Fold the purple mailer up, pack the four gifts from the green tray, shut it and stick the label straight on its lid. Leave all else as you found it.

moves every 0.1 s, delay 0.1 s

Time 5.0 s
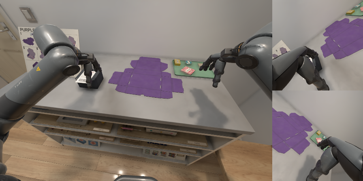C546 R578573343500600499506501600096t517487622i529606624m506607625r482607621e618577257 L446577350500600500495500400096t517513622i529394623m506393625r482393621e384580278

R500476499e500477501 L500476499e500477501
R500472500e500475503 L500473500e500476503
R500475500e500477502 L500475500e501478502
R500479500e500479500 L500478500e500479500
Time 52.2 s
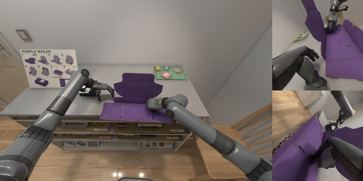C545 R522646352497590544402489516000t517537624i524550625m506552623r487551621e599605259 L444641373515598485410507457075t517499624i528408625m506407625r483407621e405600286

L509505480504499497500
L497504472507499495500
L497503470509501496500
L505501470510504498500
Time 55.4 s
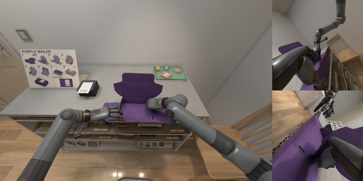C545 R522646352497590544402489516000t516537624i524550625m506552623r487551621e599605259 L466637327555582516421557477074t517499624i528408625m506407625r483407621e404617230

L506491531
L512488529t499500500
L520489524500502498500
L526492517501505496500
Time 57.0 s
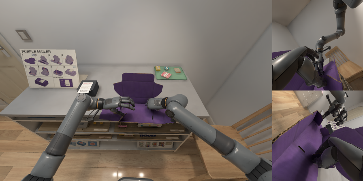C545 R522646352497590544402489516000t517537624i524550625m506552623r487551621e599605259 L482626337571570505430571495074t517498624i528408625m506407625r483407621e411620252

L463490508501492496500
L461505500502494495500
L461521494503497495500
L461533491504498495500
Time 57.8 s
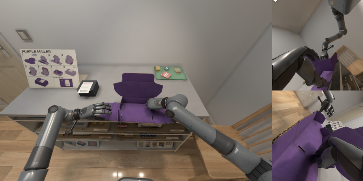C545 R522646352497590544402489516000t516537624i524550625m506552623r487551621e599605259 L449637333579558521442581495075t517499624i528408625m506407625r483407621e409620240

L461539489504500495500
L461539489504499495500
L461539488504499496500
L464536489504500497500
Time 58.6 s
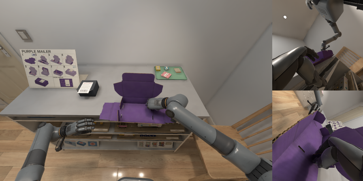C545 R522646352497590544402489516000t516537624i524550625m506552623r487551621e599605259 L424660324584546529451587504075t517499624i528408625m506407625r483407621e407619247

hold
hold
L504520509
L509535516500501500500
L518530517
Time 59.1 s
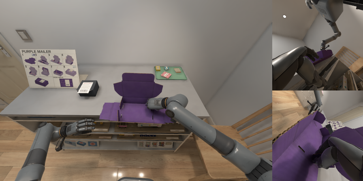C545 R522646352497590544402489516000t516537623i524550625m506552623r487551621e599605259 L424662325584547529450587503075t517499624i528408625m506407625r483407621e407618250

R502521501 L524516514
R502521501 L524503511499500504500
L518493509498500506500t500503500i500497500m500497500r500497500
R502520501 L507483508495499506500
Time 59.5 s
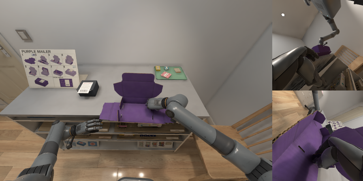C545 R522646352497590544402489516000t516537624i524550625m506552623r487551621e599605259 L433670330583548528449586504075t517499624i528408625m506407625r483407621e411619257

L498476508492497504500t500503500i500497500
L496475510489494498500
L498479512487492492500r500499500
L499482513486492489500e500500493
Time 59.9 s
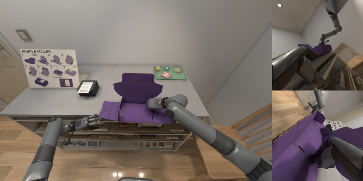C545 R522646352497590544402489516000t517537624i524550625m506552623r487551621e599605259 L434661332580554526445583493081t517502624i528404625m506405625r483405621e411620248

L499480518486490489500t500502500i500498500m500497500r499493499e500500493
R501521501 L505485510486491488500m500496500e505503485
R502521501 L510486503487491488500m500496500r500498500
L513487499488491488500m500497500
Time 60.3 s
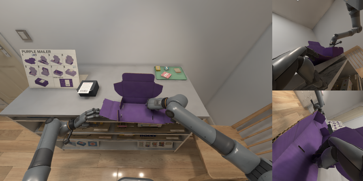C545 R522646352497590544402489516000t516537624i524550625m506552623r487551621e599605259 L435653336585546525461587470084t517504624i528403625m506403625r483402621e411621244

L515487498488491488500m500499500
L516488498487491488500i500498499m500501500
L516488498487491488500t500503500i501494499m500498500r500497500
L516489499488492488500t500504500i501494500m500497500
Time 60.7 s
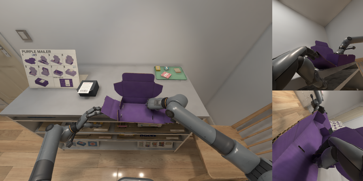C545 R522646352497590544402489516000t516537624i524550625m506552623r487551621e599605259 L441646334589536529482585450085t517505623i528404625m506401625r483402621e417623232

L517490499487492488500r500497500
L518492499486492489500i501495499e510497474
L519493500486493490500e503494474
L520494500486493490500e499493477
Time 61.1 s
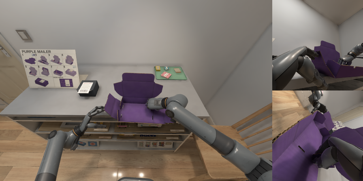C545 R522646352497590544402489516000t516537624i524550625m506552623r487551621e599605259 L448641332590527534503575433094t517508623i529398625m506398625r482398621e423623220

L520495500485493489500e501492477
L520495500485493489500
L520494501486494490500t500496501i500501501m500502500r500502500
L519494505490497492500t500494500i499508501m500505500r500505500
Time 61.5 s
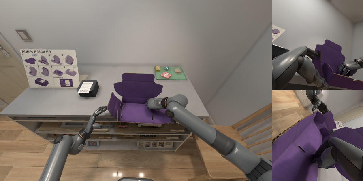C545 R522646352497590544402489516000t516537624i524550625m506552623r487551621e599605259 L457637331590520538521557420095t517509623i529395624m506398625r482398621e423620211

L518495510495499494500i499511501
L516497515499502497500t500496500i499507501m500505500r500505500
L515497519503505499500t500496500i499505500m500505500r500505500
L512497517505507503500t500499500i500505500m500505500r500505500
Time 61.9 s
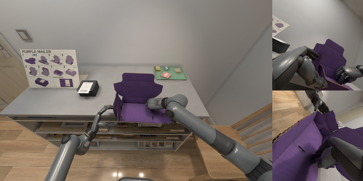C545 R522646352497590544402489516000t516537624i524550625m506552623r487551621e599605259 L464634333591515538527547416082t517502624i528404625m506403625r483403621e424620211

L511496513506508507500t500496501i500501500m500501500r500504500
L509497508506509510500t500494501i500501501
L508497505507510512500t500491501i500502501m500501500r500503500
L507498503507511514500i500503500r500503500
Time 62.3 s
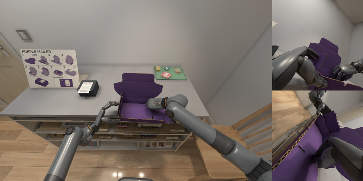C545 R522646352497590544402489516000t516537624i524550625m506552623r487551621e599605259 L469632337594520529514556418077t517500624i528406625m506407625r483409621e421622219

L508498503507512514500t500493500i500503500m500502500e476496518
L508498503507512514500t500493500i500503500m500502500e476495519
L508499503506512514500t500492500i500503500r500501500
L509501503503512514500t500492500i500504500m500504500r500502500
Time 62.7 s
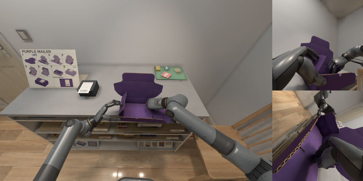C545 R522646352497590544402489516000t516537624i524550625m506552623r487551621e599605259 L471631337592536517488565425070t517495624i528410625m506408624r484411621e412620226

L510502503500512515500t500490500i500505500m500505500
L510502503499512516500t500490500i500505500m500505500r500504500
L510503503499511516500t500488499i500506500m500505500r501506500
L509505503498509517500m500505500r501507500
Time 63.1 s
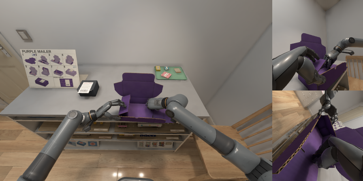C545 R522646352497590544402489516000t516537624i524550625m506552623r487551621e599605259 L474631336583555503462562432059t517489624i527415625m506412624r484411621e402616235

L508505503497507517500t500494499i500503499m500504500r501508500
L506506504496504518500i500503499m500505500r501510500
L506507504495502519500m500504500r501509500
L505508504495500519500t499499500r500501500
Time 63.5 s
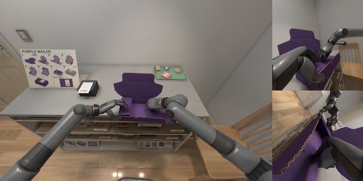C545 R522646352497590544402489516000t516537624i524550625m506552623r487551621e599605259 L476633336567574494441548435048t518483624i527420625m506418624r484417621e393609244

L504508504496500519500t499501500i500499500r500499500
L503507502497502518500t499504500i500497500m500498500r500497500
L501507501499504518500i500498500m500499500r500500501
L498508499500506517500t500509500i501493500m500493500r500496500
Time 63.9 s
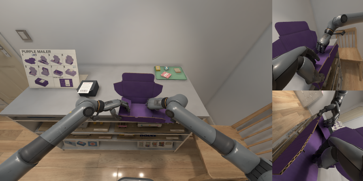C545 R522646352497590544402489516000t516537624i524550625m506552623r487551621e599605259 L477635335544589490430527434047t517484623i527420624m506420625r484417621e389604253

L497508498502508516500t500504500i500499500m500498500r500501500
L495507498503511514500t500507500i501494500m500494500r500497500
L494507500504514512500t500502500i500499500m500499500r500502500
L493507502504516510500t500507500i501493500m500493500r500497500
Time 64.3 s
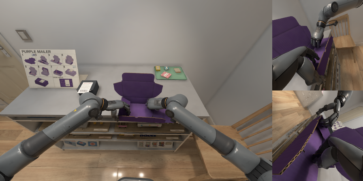C545 R521646352497590544402489516000t516537624i524550625m506552623r487551621e599605259 L475637334521597490419512443058t517491623i527416624m506416625r484411621e387600259

L493507503504516509500t500502500i500499500m500498500r500502500
L495506507504516508500t500506500i501495500m500494500r500498500
L497505511503515506500t500502500i500499500m500499500r500501501
L498504514503515504500t500501500r500501501
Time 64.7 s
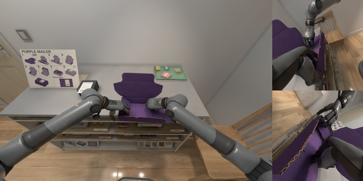C545 R522646352497590544402489516000t516537624i524550625m506552623r487551621e599605259 L472638334505600495407503464068t517496624i527411625m506410625r483408621e386596265

L498504516503516503500t500497500i500504500m500503500r500501500
L499502518502516502500t500495500i499505500m500501500
L500500519500516501500t500493500i499506500r500499500
L502500519500516501500t500495500i499506500
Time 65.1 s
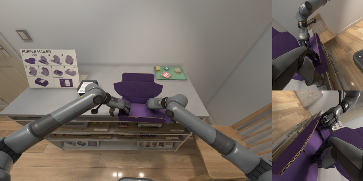C545 R522646352497590544402489516000t516537624i524550625m506552623r487551621e599605259 L471639339500600500401500487067t517495624i527413625m506409625r483408621e389594273

L502500518500515500500t500496500i500501500
L501500512500509500500t500496500
Lt500496500
Lt500496500i500505500m500502500
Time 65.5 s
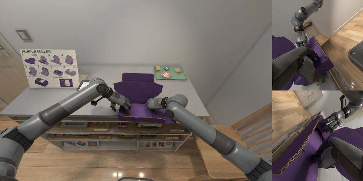C545 R521646352497590544402489516000t517537624i524550625m506552623r487551621e599605259 L471637345500600500400500507060t517489624i527414624m506410625r483407621e393593281

Lt500496500r500501500
L500503504t500496500i499507500m500503500
Lm500503500
Lt500497500i499507500m500503500
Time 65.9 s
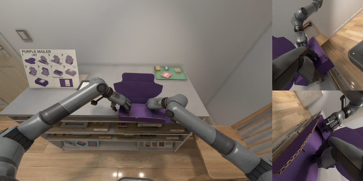C545 R521646352497590544402489516000t516537624i524550625m506552623r487551621e599605259 L472637345500600500400500507054t517484624i527415624m506412625r483408621e393593281

Lt500497500i499507500r500501500
Lm500502500
Lt500497500i499507500m500502500
Lm500503500
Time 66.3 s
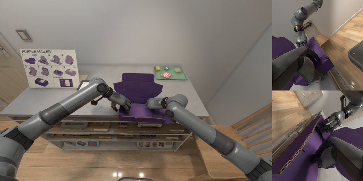C545 R521646352497590544402489516000t516537624i524550625m506552623r487551621e599605259 L472637345500600500400500507048t517481624i527418625m506415625r483408621e393593281

Lt500506500i500502500m500505500r501512500
Li500502500
Li500502500
Lt500499500i500501500m500501500r500501500
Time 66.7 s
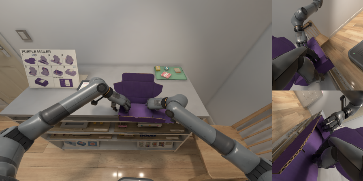C545 R521646352497590544402489516000t516537624i524550625m506552623r487551621e599605259 L472637345500600500400500507049t517484624i527419625m506418625r484418621e393593281

L499504504t500496500i500500499r500504500
L500506504i500500499r500505500
L501507503t500496500i500501500
L501508503t500496500i500500501r500505500
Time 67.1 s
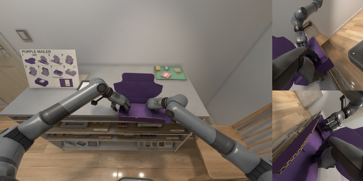C545 R522646352497590544402489516000t516537624i524550625m506552623r487551621e599605259 L472638345500600500400500507048t517482624i527419624m506418625r485423621e393593281

L500508503r500500499
L500508503t500497500m500499500r500499500
L499508503t500497500
L499508503t500497500
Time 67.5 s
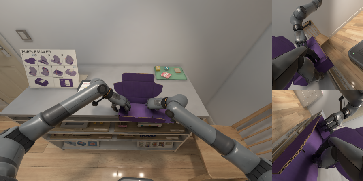C545 R522646352497590544402489516000t516537624i524550625m506552623r487551621e599605259 L472639345500600501400500507044t517479624i527418625m506418625r485424621e394594281

L498508503t500496500
L498508503
L498508503t500497500
L498507504t500497500
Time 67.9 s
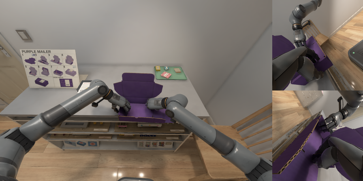C545 R522646352497590544402489516000t516537624i524550625m506552623r487551621e599605259 L471641345500600500400500507040t517475624i527418625m506417625r485423621e394594281

L497507504t500497500
L497507503
L498507503t499498500
Lt499498500
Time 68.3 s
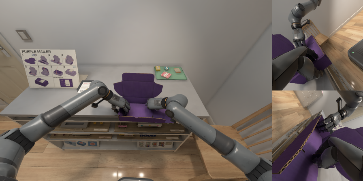C545 R522646352497590544402489516000t516537624i524550625m506552623r487551621e599605259 L470643345500600500400500507037t517471624i527418625m506417625r485422621e394594280

L499504504t500497500
L499504504t500497500
Lt500497500
Lt500497500
